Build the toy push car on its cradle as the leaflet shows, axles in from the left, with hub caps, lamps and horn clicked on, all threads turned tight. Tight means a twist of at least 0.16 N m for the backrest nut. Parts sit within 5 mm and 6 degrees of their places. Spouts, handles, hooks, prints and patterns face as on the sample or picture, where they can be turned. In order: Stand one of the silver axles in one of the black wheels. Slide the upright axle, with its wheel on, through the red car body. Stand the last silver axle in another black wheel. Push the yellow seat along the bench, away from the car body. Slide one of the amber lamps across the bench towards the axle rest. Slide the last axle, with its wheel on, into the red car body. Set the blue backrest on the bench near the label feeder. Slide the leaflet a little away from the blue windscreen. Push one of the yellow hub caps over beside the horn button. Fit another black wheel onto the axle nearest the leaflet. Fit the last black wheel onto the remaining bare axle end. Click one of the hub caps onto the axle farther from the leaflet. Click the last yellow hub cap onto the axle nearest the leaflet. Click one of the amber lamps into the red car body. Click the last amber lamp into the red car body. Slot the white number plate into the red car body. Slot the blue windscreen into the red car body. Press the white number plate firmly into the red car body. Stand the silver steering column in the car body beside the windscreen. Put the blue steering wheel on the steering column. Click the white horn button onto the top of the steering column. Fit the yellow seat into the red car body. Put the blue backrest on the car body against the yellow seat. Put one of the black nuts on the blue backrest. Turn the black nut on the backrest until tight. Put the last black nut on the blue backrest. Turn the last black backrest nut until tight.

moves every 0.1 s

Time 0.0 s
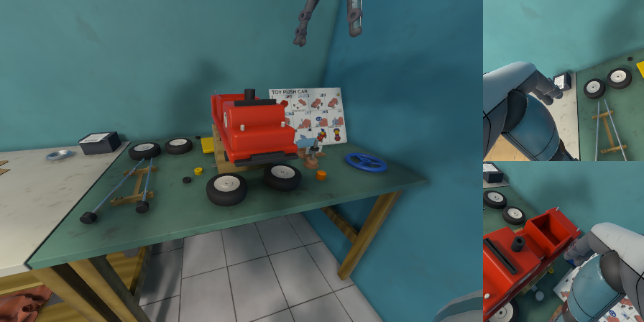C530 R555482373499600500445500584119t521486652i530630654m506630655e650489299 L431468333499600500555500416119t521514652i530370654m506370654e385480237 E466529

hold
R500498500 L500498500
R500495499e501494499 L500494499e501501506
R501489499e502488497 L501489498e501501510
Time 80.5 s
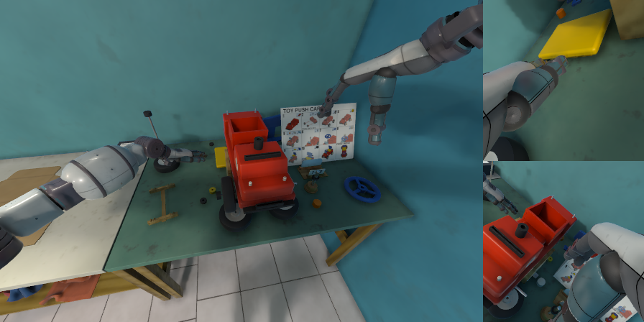C542 R568549340500600500461500592119t521486652i530630654m506630655e669548268 L434654404501600502442502418035t572372592i537323619m506311627e369588281 E491541

L471506499504492498500e486501482
L477508502506490497500e488502483
L489508513507489497500
L500508523506490497500
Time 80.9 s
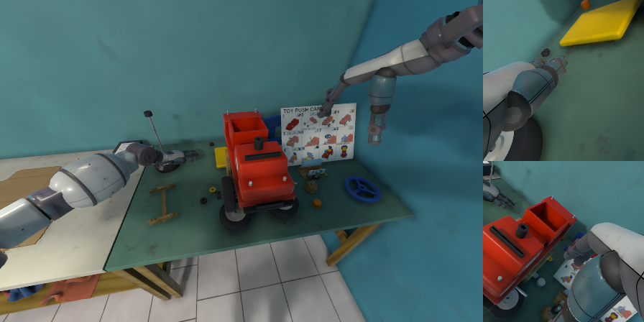C542 R568549340500600500461500592119t521486652i530630654m506630655e670548269 L427657408505599511455512411035t572372592i537323619m506310626e366589276 E491541

L506507530505492497500
L504505532504493498500
L502504527503495499500
L502502520503497500500
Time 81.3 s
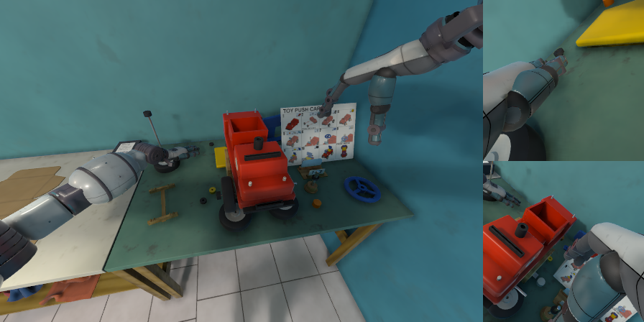C542 R568550340500600500461500592119t521486652i530630654m506630655e669548268 L428659419506599515464517408035t572372592i537323619m506310626e372593281 E491541

L501501511
hold
hold
hold
L500488499500500500500
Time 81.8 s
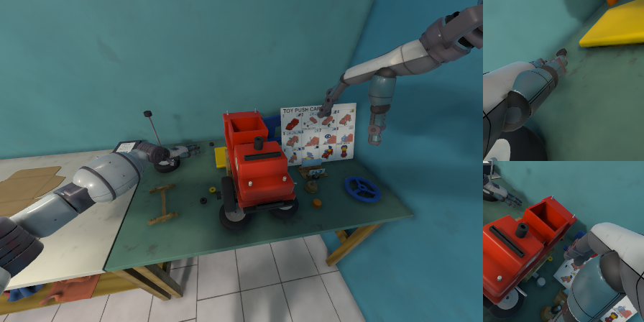C542 R568549340500600500461500592119t521486652i530630654m506630655e669548269 L428659421506598517464518408035t572372592i537323619m506310626e374594283 E491541

L501477498499501500500
L509474494498506501500
L518480488496512502500e497485506
L524484486495516503500
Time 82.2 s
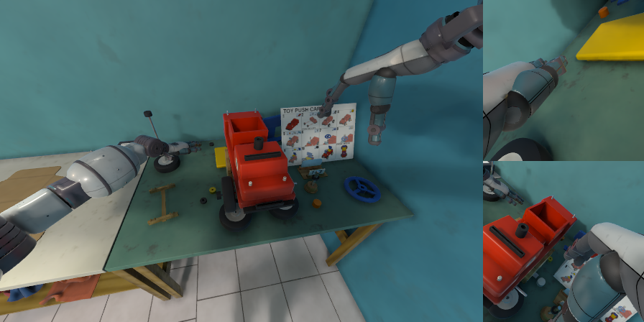C542 R568549340500600500461500592119t521486652i530630654m506630655e670548269 L432651419506599514456515411035t572372592i537323619m506310626e372589284 E491541

L525483487495517503500
L526486486494518503500
L525485486494518503500
L524486486495517503500
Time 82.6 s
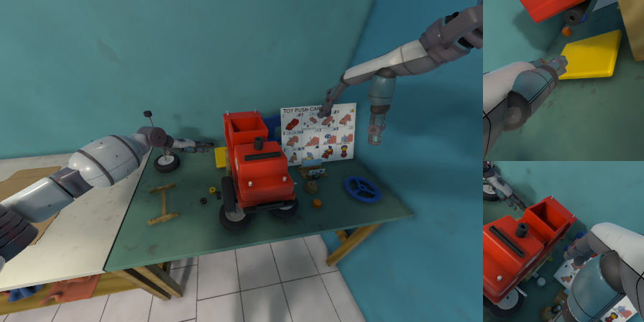C542 R568550340500600500461500592119t521486652i530630654m506630655e669548269 L441645413503600507437507423035t572372592i537323619m506310626e374585288 E491541

L522487488496515503500
L517490491496511502500
L511494494497507501500
L505497497498503500500
